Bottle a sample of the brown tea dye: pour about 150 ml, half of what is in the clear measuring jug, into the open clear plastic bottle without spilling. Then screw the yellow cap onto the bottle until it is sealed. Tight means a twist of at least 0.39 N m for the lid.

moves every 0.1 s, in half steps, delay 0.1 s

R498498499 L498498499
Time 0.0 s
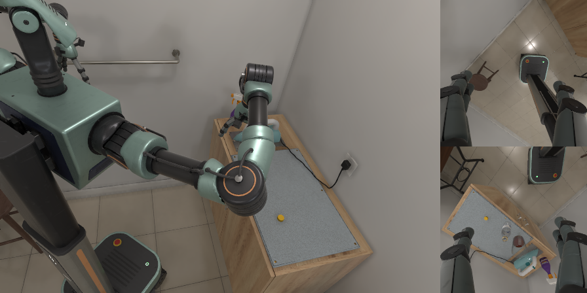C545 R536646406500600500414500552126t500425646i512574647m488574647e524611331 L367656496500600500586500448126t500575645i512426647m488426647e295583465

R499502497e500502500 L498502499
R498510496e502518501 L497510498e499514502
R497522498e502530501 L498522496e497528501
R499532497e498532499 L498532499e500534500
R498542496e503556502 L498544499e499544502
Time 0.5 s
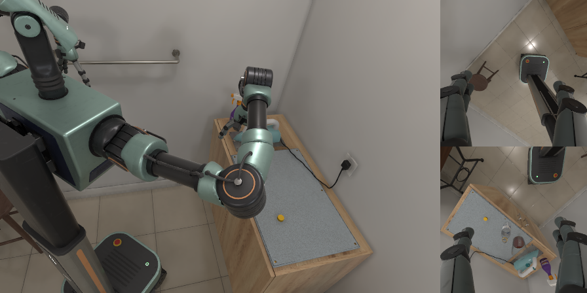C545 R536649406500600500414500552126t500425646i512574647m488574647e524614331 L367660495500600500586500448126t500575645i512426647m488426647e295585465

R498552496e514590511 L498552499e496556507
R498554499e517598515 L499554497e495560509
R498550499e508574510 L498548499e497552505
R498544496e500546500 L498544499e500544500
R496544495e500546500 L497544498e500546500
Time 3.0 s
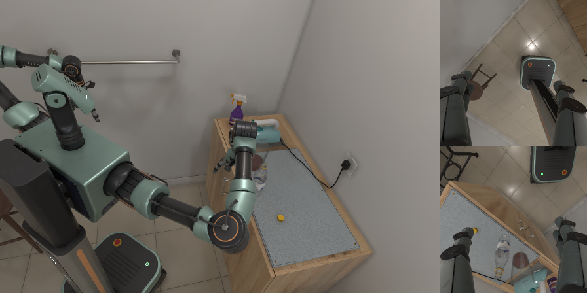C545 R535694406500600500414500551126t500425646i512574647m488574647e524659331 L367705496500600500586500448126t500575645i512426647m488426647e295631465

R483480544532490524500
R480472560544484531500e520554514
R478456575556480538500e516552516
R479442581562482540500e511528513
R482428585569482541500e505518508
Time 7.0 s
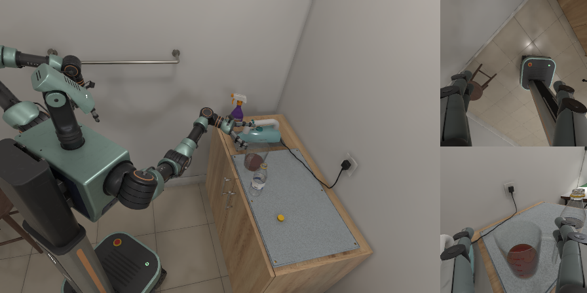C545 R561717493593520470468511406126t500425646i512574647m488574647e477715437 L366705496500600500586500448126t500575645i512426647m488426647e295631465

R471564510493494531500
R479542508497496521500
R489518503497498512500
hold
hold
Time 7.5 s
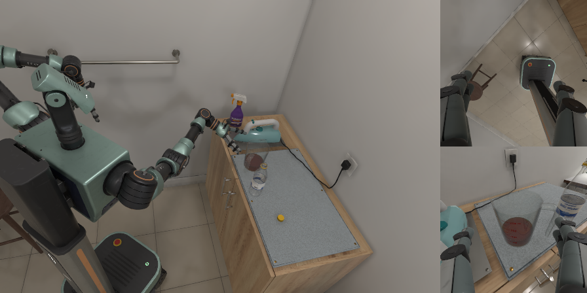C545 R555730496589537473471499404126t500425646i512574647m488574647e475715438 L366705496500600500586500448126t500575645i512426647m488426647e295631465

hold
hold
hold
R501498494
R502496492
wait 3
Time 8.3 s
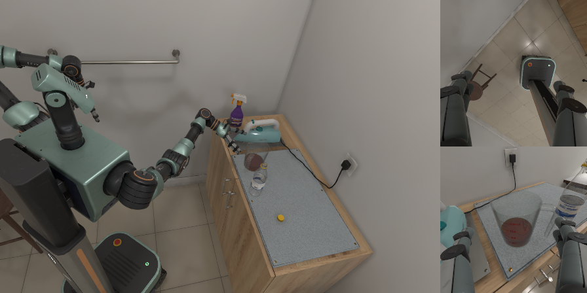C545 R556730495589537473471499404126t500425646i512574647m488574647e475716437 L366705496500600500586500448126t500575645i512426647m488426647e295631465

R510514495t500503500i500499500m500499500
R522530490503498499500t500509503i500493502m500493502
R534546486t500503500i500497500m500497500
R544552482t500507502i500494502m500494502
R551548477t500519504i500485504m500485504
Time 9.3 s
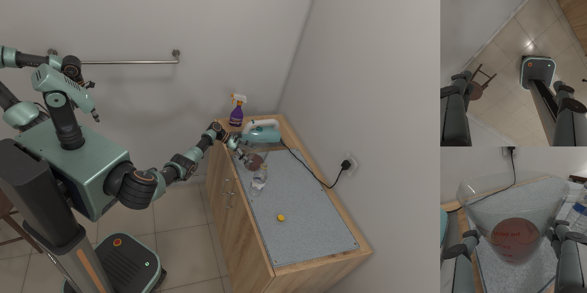C545 R572745489589537474471500404108t500438649i512564649m488563649e484717433 L366705496500600500586500448126t500575645i512426647m488426647e295631465

R515504490i500504498m500504498
R506500494
hold
R499498497t500507500i500496500m500496500
Rt500514500i500488500m500489500
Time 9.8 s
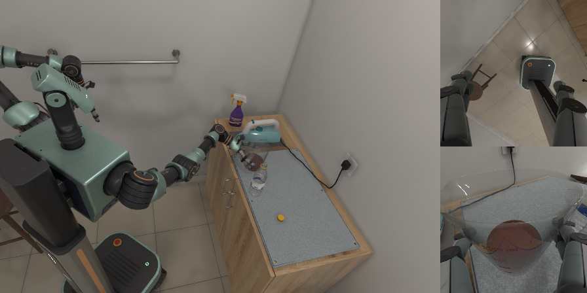C545 R575746487589537474471500404122t500429645i512569647m488569647e486717432 L366705496500600500586500448126t500575645i512426647m488426647e295631465

Ri500488500m500489500
Rt500504501i500489500m500489500
Rt500502502i500496501m500498500
Rt500516504i500486503m500489502
Rt500532502i500477502m500481502
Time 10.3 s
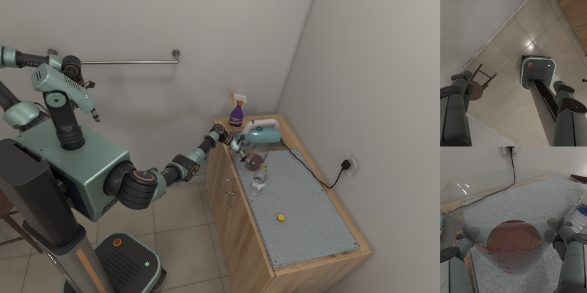C545 R575746487589537474471501404108t500435646i512561646m488559647e486717432 L366705496500600500586500448126t500575645i512426647m488426647e295631465

Rt500536501i500473502m500476502
Rt500537498i500471500m500474500
Ri500470500
hold
Rm500474500
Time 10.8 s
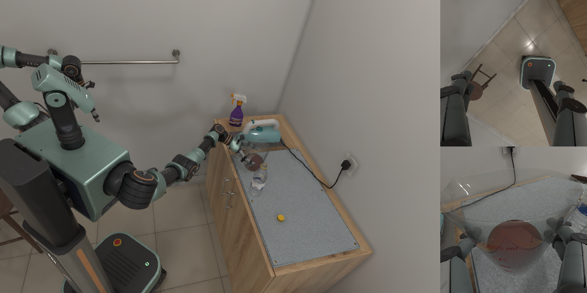C545 R575746488589537474472501404104t500438646i512560647m488558647e486717432 L366705496500600500586500448126t500575645i512426647m488426647e295631465

hold
hold
R500488496e500492500 L499488497e502490501
R500474496e500476500 L499474497e502474501
R502454497e502460501 L499458495e504456498
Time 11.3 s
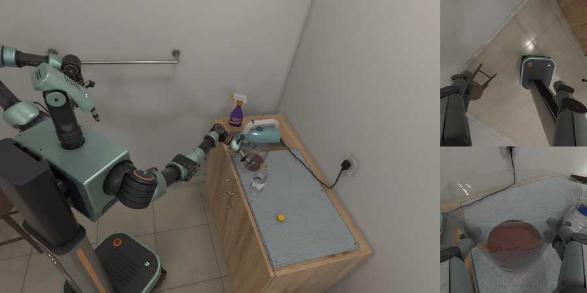C545 R575745487589538474471500404104t500438646i512560647m488558647e486717432 L367704496500600500586500448126t500575645i512426647m488426647e295631464

R499440497e502456501 L499446495e508442491
R498440496e500458500 L498448496e508442491
R497450498e499458502 L497454498e505450499
R498458496e501456503 L499460497e502458504
R498456499e502454501 L499460497e502456504
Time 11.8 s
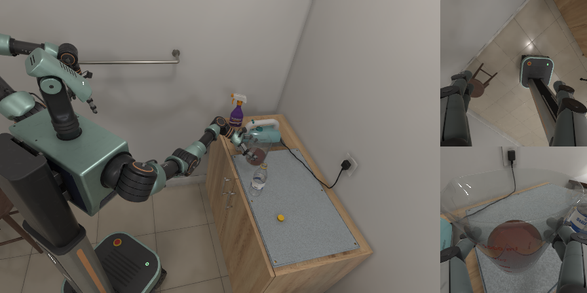C545 R575733487589538474472500404104t500438646i512560647m488558647e486707432 L366692496500600500586500448126t500575645i512426647m488426647e295619463

R499456497e502454501 L498460496e502456504
R498458496e502456501 L498460496e502460504
R499464495e502454501 L498468496e498468511
Re503466502 L498482496e497482512
R499492497
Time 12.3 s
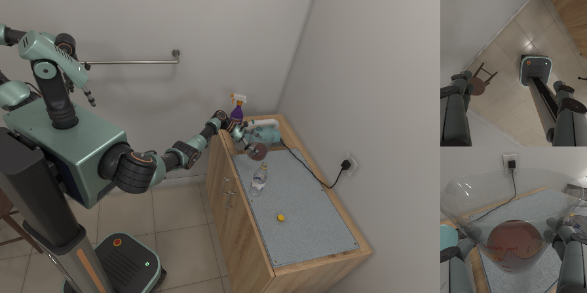C545 R575724487589537474471501404104t500438646i512560647m488558647e486697432 L367683496500600500586500448126t500575645i512426647m488426647e295610464

hold
hold
hold
R507482492 L498498496
R516472489
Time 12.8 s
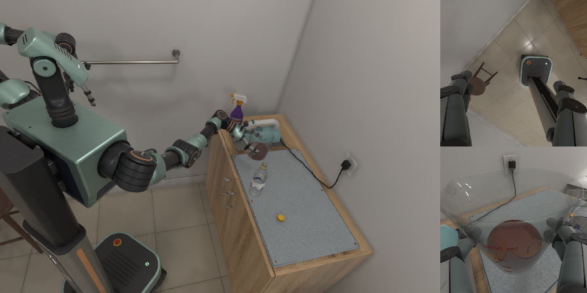C545 R575724487589537474471500404104t500438646i512560647m488558647e486695432 L367682496500600500586500448126t500575645i512426647m488426647e294609464

R531458484499498502500
R541450478
R553436469497498501500
R560430462496498500500
R565424453495498501500
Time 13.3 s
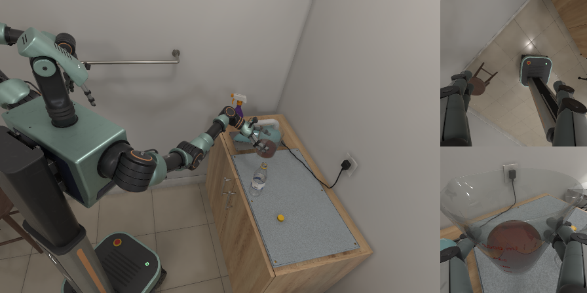C545 R585712482589538474473498404104t500438646i512560647m488558647e491695430 L367683496500600500586500448126t500575645i512426647m488426647e295609465

R564422447493498503500
R559422440492496502500
R553426431492496502500
R544430419491494504500
R532436412488494504500
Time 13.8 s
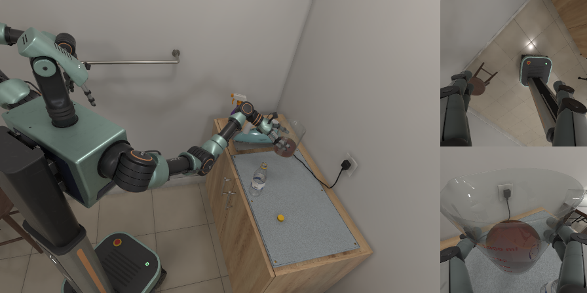C545 R601694468589539474476491403104t500438646i512560647m488558647e502693423 L367683496500600500586500448126t500575645i512426647m488426647e294609465

R512446402485494505500
R493458398485494505500
R472476395483492506500
R457490397479492508500
R442508407475490511500
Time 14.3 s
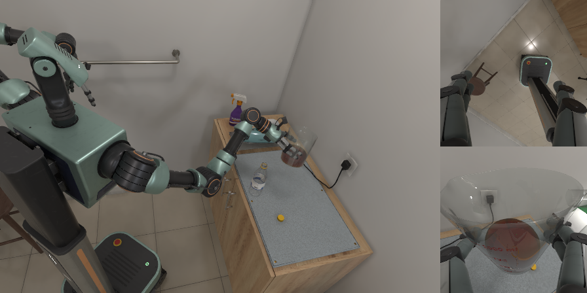C545 R601684443588540476484477404104t500438646i512560647m488558647e510702404 L367683496500600500586500448126t500575645i512426647m488426647e294609465

R432518415473488510500
R428528426471488510500
R428534433467488513500
R432536445467488513500
R436538455468486514500
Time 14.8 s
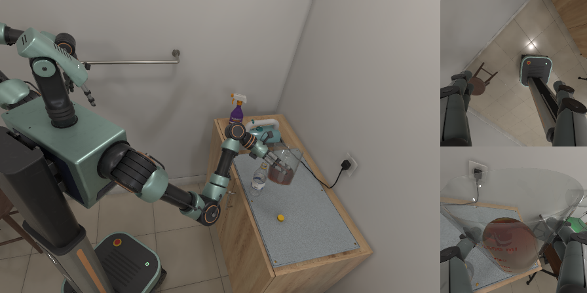C545 R583691423587542475499452413104t500438646i512560647m488558647e509712380 L367682496500600500586500448126t500575645i512426647m488426647e295609465

R442538465469488512500
R448538471471488513500
R456536480475490511500
R465532488479492508500
R478526498484494507500
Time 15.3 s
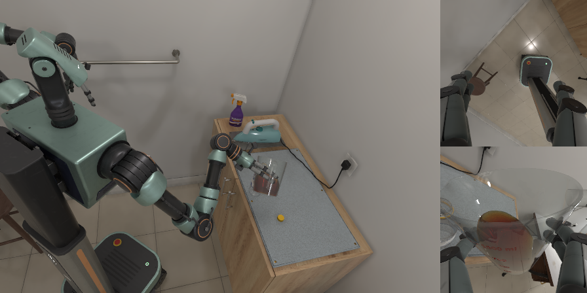C545 R570701416586545474514432428104t500437646i512560647m488557647e504717367 L367682496500600500586500448126t500575645i512426647m488426647e295609465

R487520502490496505500
R495510501493498503500
hold
hold
R497496498
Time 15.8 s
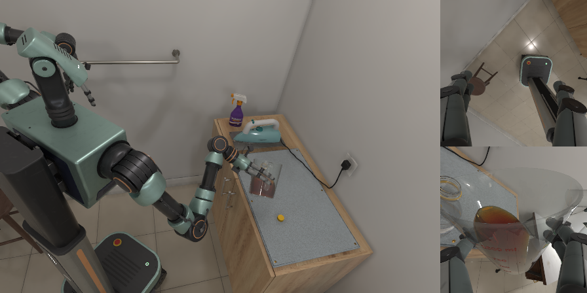C545 R568705417585546473518428433104t500437646i512560647m488557647e499720368 L367683496500600500586500448126t500575645i512426647m488426647e295609465

hold
hold
hold
hold
hold
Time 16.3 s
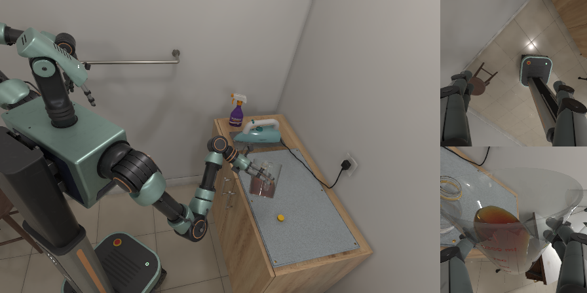C545 R568705417585546473518428433104t500437646i512560647m488557647e499721368 L367683496500600500586500448126t500575645i512426647m488426647e295609465

R496496500
hold
hold
hold
hold
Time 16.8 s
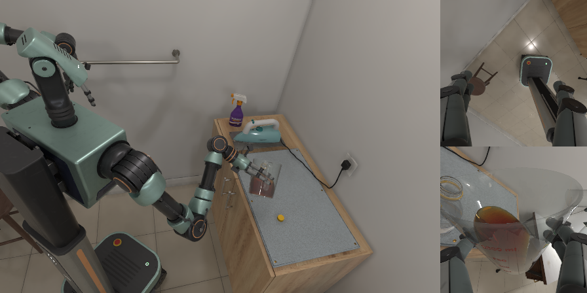C545 R568705417585546473518428433104t500437646i512560647m488557647e498721368 L367683496500600500586500448126t500575645i512426647m488426647e295609465

hold
hold
hold
hold
hold
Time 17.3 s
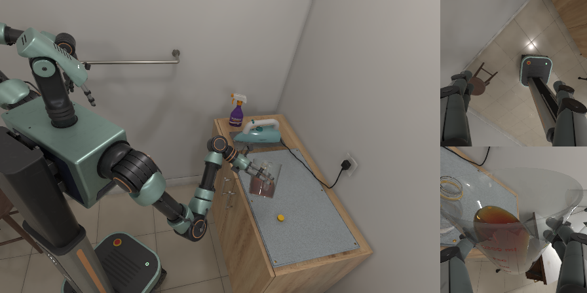C545 R568705417585546473518428433104t500437646i512560647m488557647e498721368 L367683496500600500586500448126t500575645i512426647m488426647e295609465

hold
R501490498493500500500
R504486498486500503500
R503486499482500503500
R499492502483500501500
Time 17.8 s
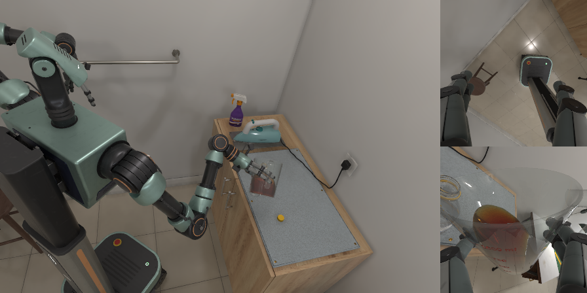C545 R569704417584546471519424438104t500437646i512560647m488557647e499721370 L367682496500600500586500448126t500575645i512426647m488426647e295609465

R496492502485500502500
R497490501487500502500
R498490499490500501500t500536499
R499490497493500500500
R499492497495500501500
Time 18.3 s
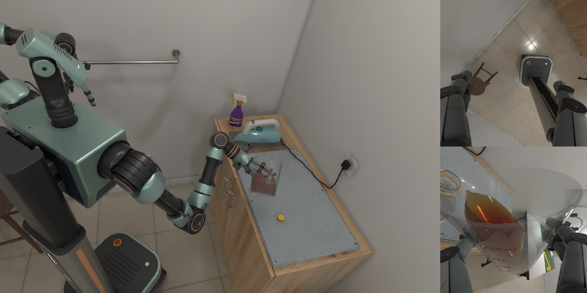C545 R569703417583543465521418447104t500437646i512559647m488557647e497722376 L367683496500600500586500448126t500575645i512426647m488426647e295609465

hold
hold
R498494499498500499500
hold
hold
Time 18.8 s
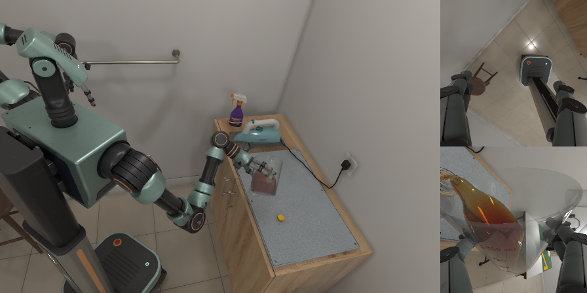C545 R569702417583543464521416449104t500437645i512559647m488557647e497722377 L367683496500600500586500448126t500575645i512426647m488426647e295609465

R497496498497500501500
R497494498
hold
hold
R499494497498500499500
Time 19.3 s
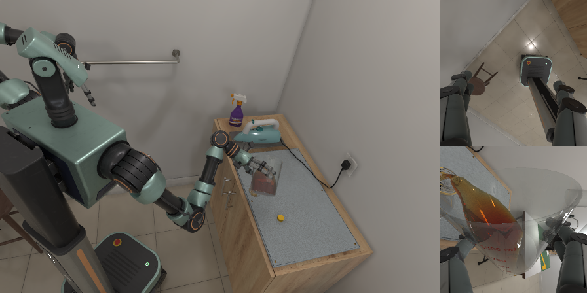C545 R569702417583543464521416450104t500437645i512559647m488557647e496722378 L367683496500600500586500448126t500575645i512426647m488426647e295609465

hold
R498494499497500501500
hold
hold
R499496497498500499500
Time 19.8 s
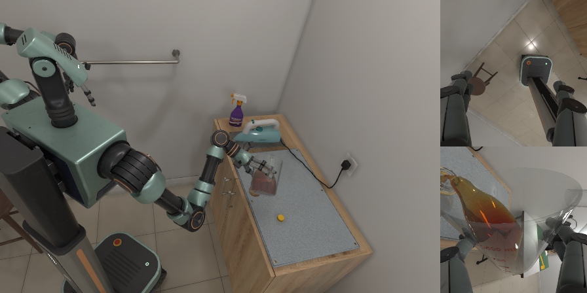C545 R569701417583542463522415452104t500437645i512559647m488557647e496722378 L367683496500600500586500448126t500575645i512426647m488426647e295609465

hold
R497494498497500501500
R497494498
hold
R499496497498500499500
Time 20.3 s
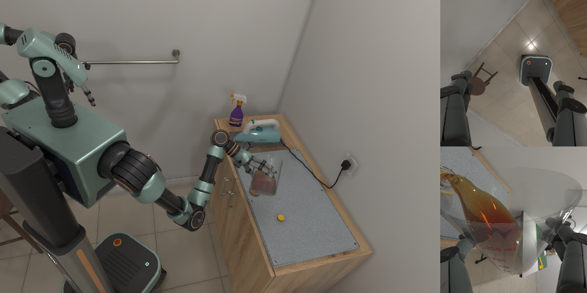C545 R569701417583542462522415453104t500437645i512559647m488557647e496722379 L367683496500600500586500448126t500575645i512426647m488426647e295609465

hold
R498496499
R498494499497500501500
hold
hold
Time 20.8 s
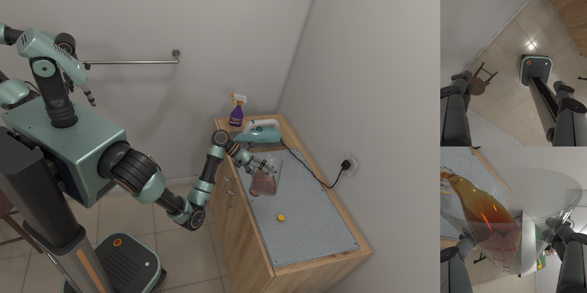C545 R569701417582541462522414454104t500437645i512559647m488557647e496722379 L367683496500600500586500448126t500575645i512426647m488426647e295609465

R497496498
R497494498498500499500
hold
R498496499497500501500
R498496499
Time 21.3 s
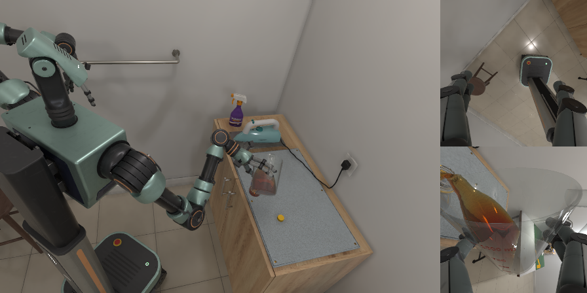C545 R569700417583541461522413455104t500437645i512559647m488557647e496722380 L367683496500600500586500448126t500575645i512426647m488426647e295609465

hold
hold
R499494497498500499500
R499494497497500501500
hold
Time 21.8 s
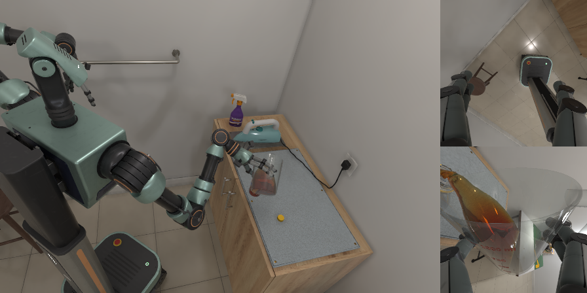C545 R569700417582541460522413457104t500437645i512559647m488557647e496722380 L367683496500600500586500448126t500575645i512426647m488426647e295609465

R498496499
R498494499498500499500
hold
hold
R498496499
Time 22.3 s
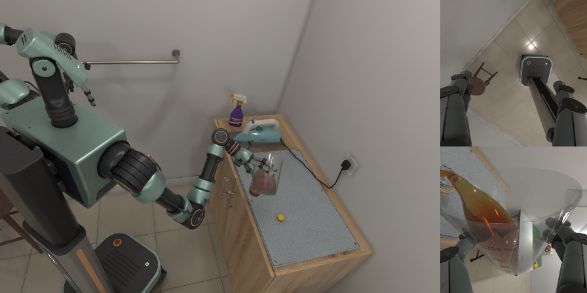C545 R569700418582540460523412458104t500437645i512559647m488557647e496722381 L367683496500600500586500448126t500575645i512426647m488426647e295609465

hold
hold
hold
R498496499497500501500
hold
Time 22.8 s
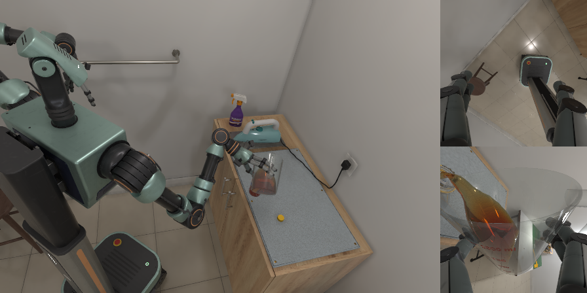C545 R569700418582540460523412458104t500437645i512559647m488557647e496722381 L367683496500600500586500448126t500575645i512426647m488426647e295609465

hold
hold
R499494497497500501500
hold
R498496499
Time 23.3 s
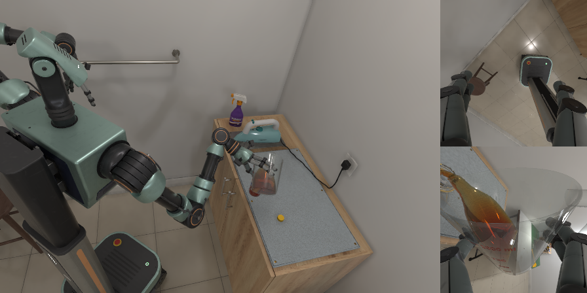C545 R569699418582540459523412460104t500437645i512559647m488557647e496722382 L367683496500600500586500448126t500575645i512426647m488426647e295609465

hold
hold
hold
hold
hold
